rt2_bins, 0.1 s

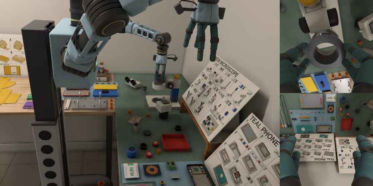R 442 -358 1341, 0 0 -100, 0 100 0, 112, tips 19 -66 131, 19 66 131, -19 66 131, -19 -66 131. L 489 251 998, 3 0 -100, -26 -97 -1, 66, tips 19 40 131, 19 -43 131, -19 -41 131, -19 41 131. Base. Camera 169 -1008 1530, 14 88 -46, 99 -12 7

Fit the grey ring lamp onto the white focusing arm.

0 128 128 128 128 128 128 0 128 128 128 128 128 128 128 128 128 128 128 128 128 128 126 128 128 128 138 128 128 128 128 128 128 128 128 128 128 128 128 128 128 128
